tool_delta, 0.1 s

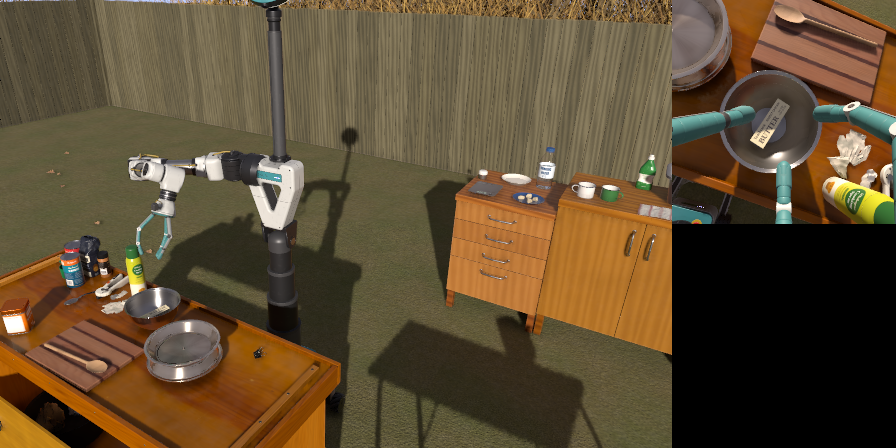R -655 905 1657, -23 87 -44, -78 11 61, 62, tips 0 -37 200, 33 19 199, -32 19 200. Base. Camera 2081, 0 42 91, 100 -1 0

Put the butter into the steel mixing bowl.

done
